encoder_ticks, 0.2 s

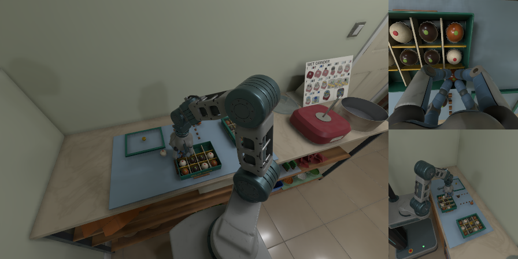R joints 44 -76 12 122 -2 40 -12, 467 75 58, 7 8 -99, 69 71 10, 17, tips 0 -19 157, 17 0 157, 0 18 157, -16 0 157. Torso joints 513. Base. Camera 17 140 705, 66 -20 -73, -29 -96 0
2551,1180,2184,3442,2026,2500,1907,17,0,-19,157,17,0,157,0,18,157,-16,0,157,513,0,0,2048

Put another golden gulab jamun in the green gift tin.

2551,1180,2184,3442,2026,2501,1907,12,0,-17,157,15,0,155,0,14,156,-13,0,155,513,0,0,2048
